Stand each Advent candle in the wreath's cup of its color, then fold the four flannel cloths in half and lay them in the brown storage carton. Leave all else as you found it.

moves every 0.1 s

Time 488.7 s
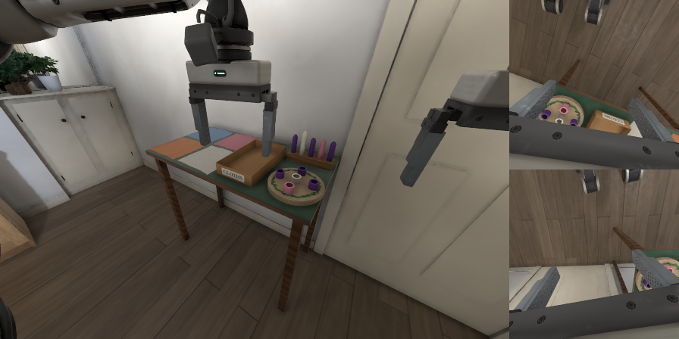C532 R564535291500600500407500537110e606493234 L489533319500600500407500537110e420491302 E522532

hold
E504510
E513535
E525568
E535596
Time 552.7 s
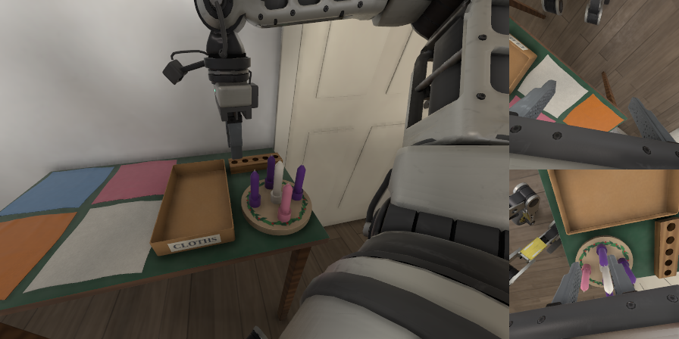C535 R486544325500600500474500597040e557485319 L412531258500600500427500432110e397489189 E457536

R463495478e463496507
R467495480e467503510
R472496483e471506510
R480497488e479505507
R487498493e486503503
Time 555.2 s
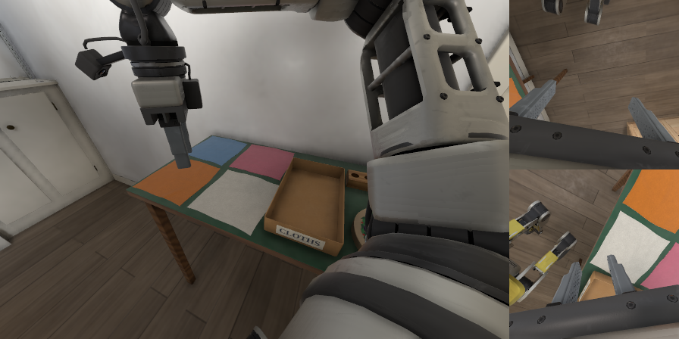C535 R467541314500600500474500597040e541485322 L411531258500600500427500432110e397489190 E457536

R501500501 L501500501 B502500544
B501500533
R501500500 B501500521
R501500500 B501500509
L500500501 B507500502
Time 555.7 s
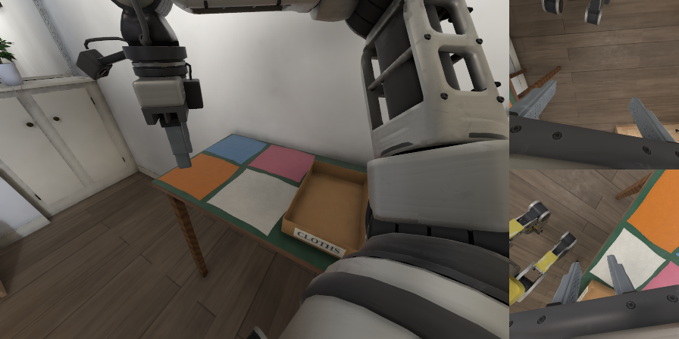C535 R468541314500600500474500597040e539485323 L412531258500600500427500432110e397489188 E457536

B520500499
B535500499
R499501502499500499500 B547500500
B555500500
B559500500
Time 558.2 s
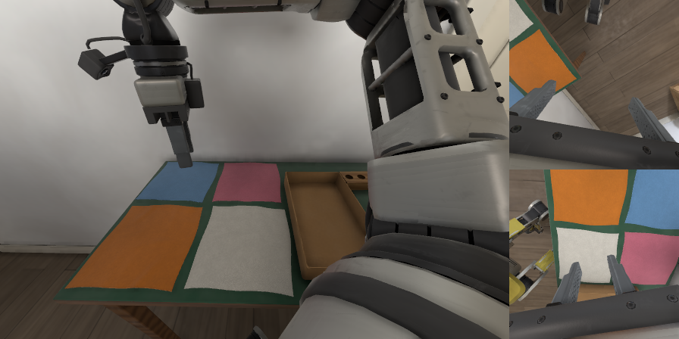C535 R468541314500600500474500597040e537486324 L412531259500600500427500432110e399489185 E457536

R501500501 B513499417
L500500500 B513499417
B512499418
B512499419
R500500499 B512499421
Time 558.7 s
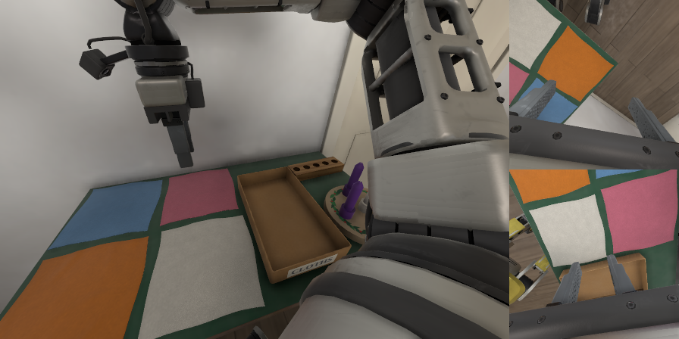C535 R468541314500600500474500597040e537486324 L412531259500600500427500432110e399489185 E457536

B511499424
B510499428
B510499433
B509500439
B508500445
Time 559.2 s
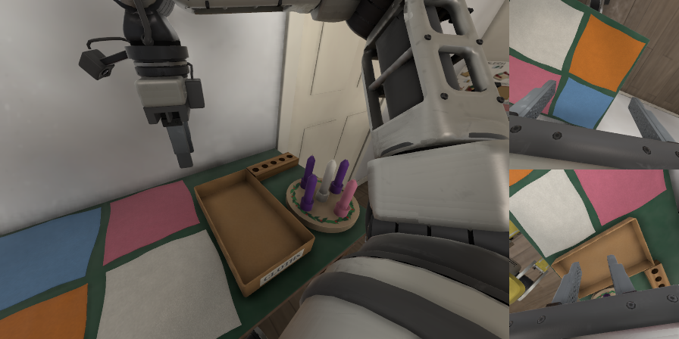C535 R468541314500600500474500597040e538486324 L412531259500600500427500432110e398489186 E457536

B507500451
R499500500 B507500457
B506500465
L500500499 B504500473
L500500499 B502500482
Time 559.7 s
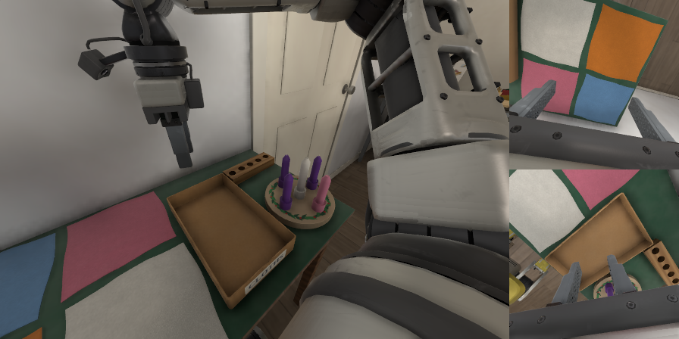C535 R468541314500600500474500597040e539486323 L412531259500600500427500432110e398489188 E457536

B501500490
L499500499
R499500500
hold
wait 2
E506501
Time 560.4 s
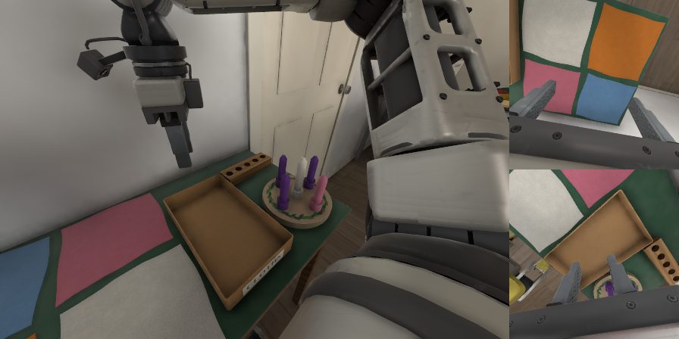C535 R468541314500600500474500597040e539486323 L411531258500600500427500432110e397489189 E457536

E528504
E561508
E594512
E616515
E621516
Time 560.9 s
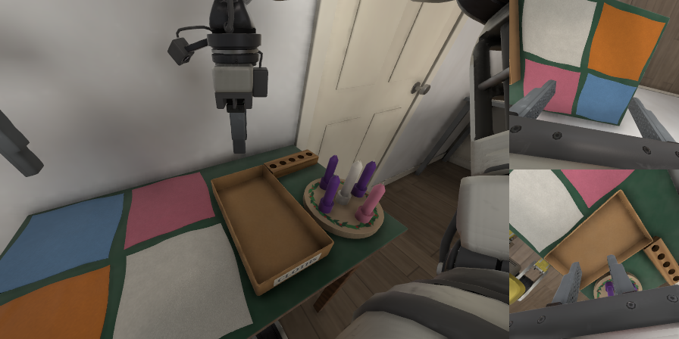C538 R498540320500600500507500600040e568485305 L426530285500600500408500460110e390488224 E476538

E609515
E580511
hold
hold
hold
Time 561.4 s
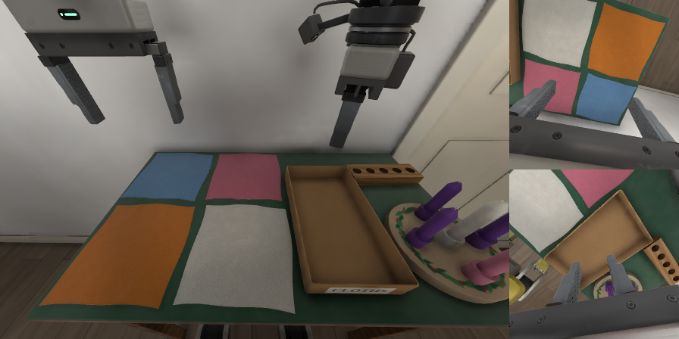C541 R534539313500600500546500589040e593483271 L455529310500600500400500499110e397487268 E500541

hold
hold
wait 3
R502499500
R504498501501501500500
R508497501501502500500
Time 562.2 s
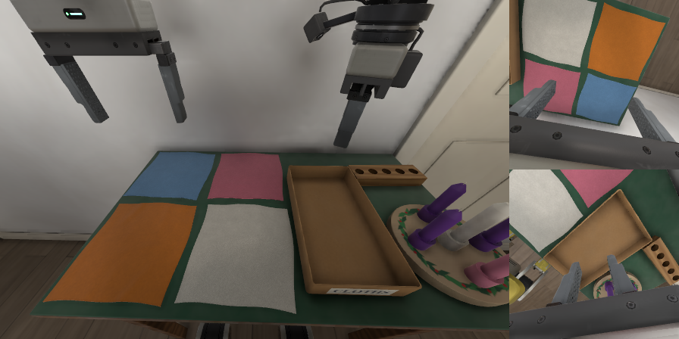C541 R536538313500600500547500588040e594483270 L456529310500600500400500500110e398487269 E500541

R511495501501503499500e505497491
R515494501502504499500e505495487
R517492501503505499500e507495485
R521491500503506500500e510497483
R524490499503507500500e511498481
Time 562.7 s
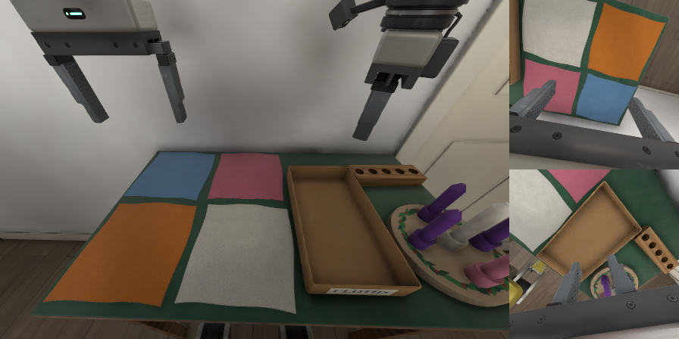C541 R544535313501600504555496584040e598482263 L456529310500600500400500500110e398487269 E500541

R526490498503507500500e512498479
R528489497503508500500e512499477
R530489495504509501500e513501474
R530489494504509502500e514503473
R531490492503509502500e515504472
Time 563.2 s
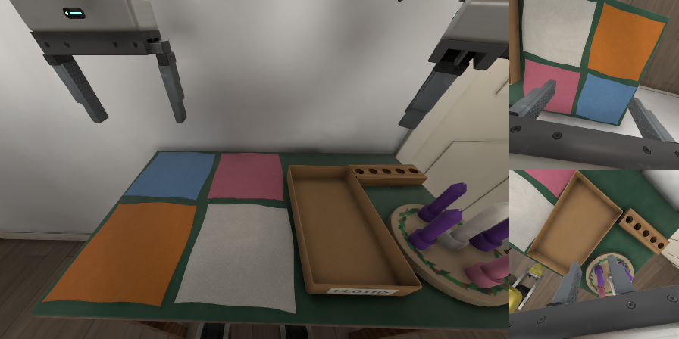C541 R559529311500599511567492574040e605482250 L456529310500600500400500500110e398487269 E500541

R531491490503509503500e515507472
R531493489503508504500e516511471
R530495487503508505500e516514471
R528498486503507506500e516517472
R525500486503506508500e516520474
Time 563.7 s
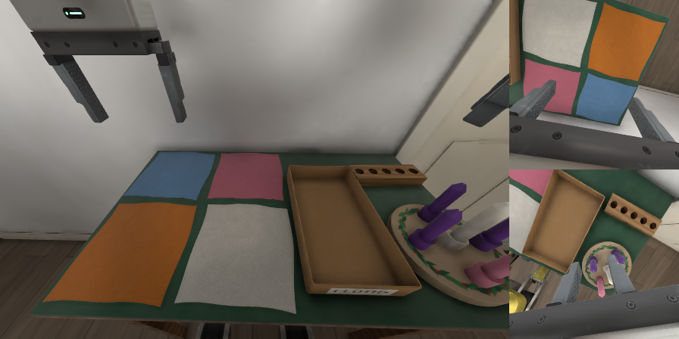C541 R576526305493598517578495563040e614489234 L456529310500600500400500500110e398487269 E500541

R521503486502505509500e516523477
R517505486501504509500e515525480
R514507488501503509500e514528483
R510509489502501509500e513531487
R505511491502499510500e512532490
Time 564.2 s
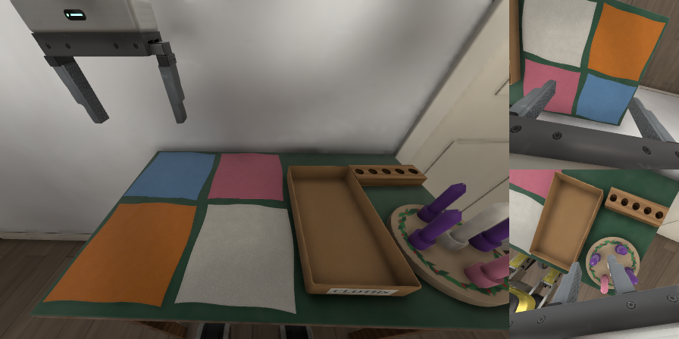C541 R584529298477595522581507558040e622504224 L456529310500600500400500500110e398487269 E500541

R500511493501497510500e510530496
R495511495500495509500e509529503
R490511496501493508500e508529506
R487510498501492508500e507529510
R484509499501490507500e506528515
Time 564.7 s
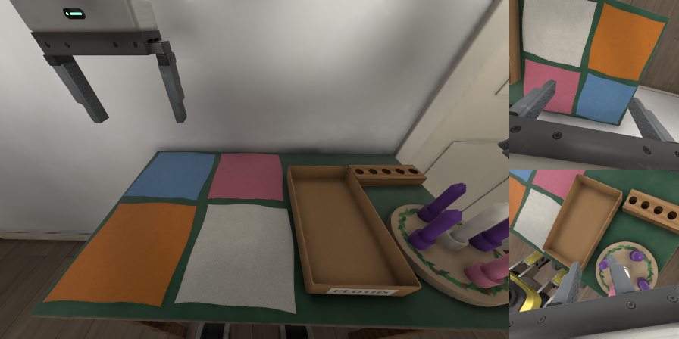C541 R581534295459589520573519566040e627520225 L456529310500600500400500500110e398487269 E500541

R480508500501489506500e504524519
R477505500502488504500e503519521
R476504500502487503500e501517524
R476502500501487502500e499514526
R476501500501487500500e498508527 Le499499500
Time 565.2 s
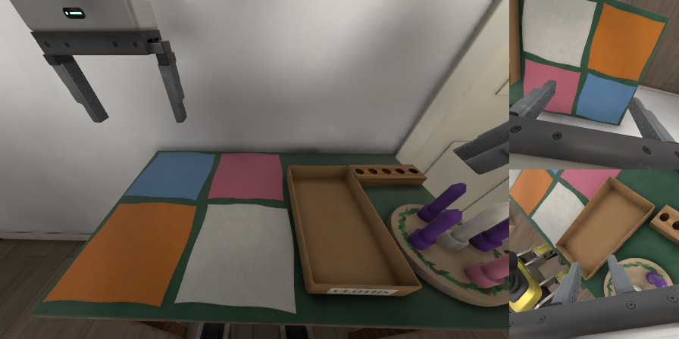C541 R569538295449585512555522581040e628531237 L456529310500600500400500500110e398487269 E500541

R475500499502486498500e497502526 Le500501500
R474499498503485497500e494499527
R476498497503486496500e494497526
R480499497502488495500e494493523
R482499496502489494500e493490521
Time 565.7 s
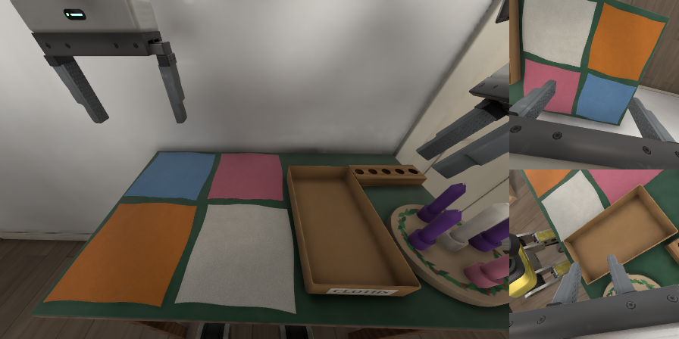C541 R556538294452588503534515593040e625530251 L456530310500600500400500500110e397487269 E500541

R483499496503489493500e493489520
R485498496503490493500e492486518
R487498496502491493500e493485515
R489499496502492493500e493484512
R491500496503493492500e493485511
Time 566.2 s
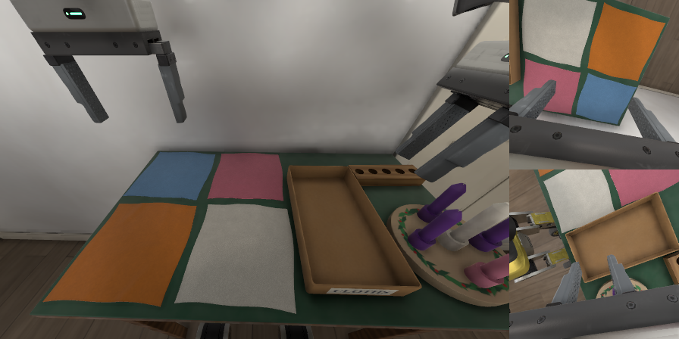C541 R549536292464593499518508598040e621522260 L456529310500600500400500500110e398487269 E500541

R493500496503494493500e493486509
R494499497502495493500e495487507
R496499497502496494500e494488506
R496499498502497495500e495489504
R497500498501497496500e496489502
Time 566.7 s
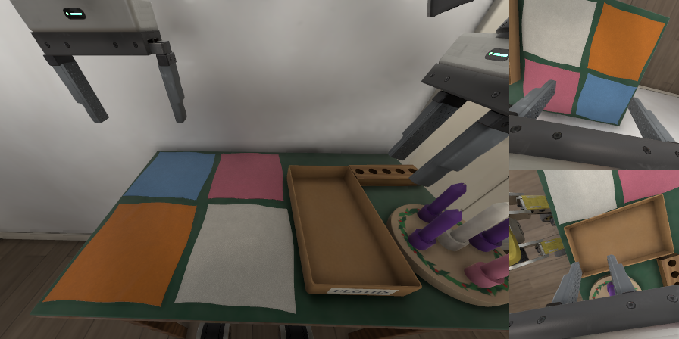C541 R546536290476597501510502599040e618515264 L456529310500600500400500500110e398487269 E500541

R498500498501498496500
R499500499501499497500
R499500500501499498500
hold
hold
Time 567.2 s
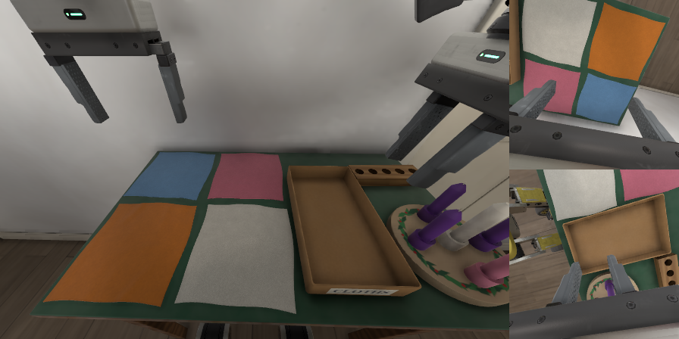C541 R545536290481598502507500600040e617513266 L456529310500600500400500500110e398487269 E500541

hold
R499501500 L501502499500497500500
R497503500500500500503 L501504497499494499495
R494505499 L502506496499491499500
R492506499 L503508495499488499496
